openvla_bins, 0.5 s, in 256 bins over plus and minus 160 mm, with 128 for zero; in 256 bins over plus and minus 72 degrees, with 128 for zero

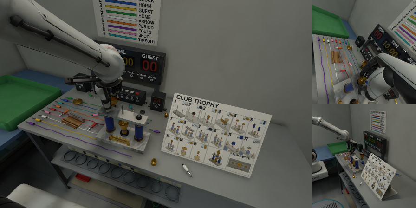R -226 5 661, -7 78 62, -35 -60 72, 32, tips 21 40 177, 33 93 178, 9 93 178, -14 57 94, -30 56 84. Base. Camera 634, 8 -78 -62

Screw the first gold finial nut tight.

128 128 129 133 73 85 59 128 128 128 128 128 128 128 128 128 128 128 128 128 128 128 128 128 128
